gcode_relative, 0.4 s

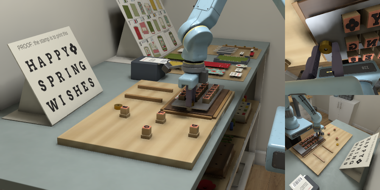R 424 59 882, -1 0 -100, -3 -100 0, 25. Camera 135 1246 1287, 34 -89 -31, -93 -36 2

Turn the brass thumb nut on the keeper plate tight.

G91 G1 X-4.3 Y1.7 Z0.1 A-0.1 B0.0 C-22.5 S18.6
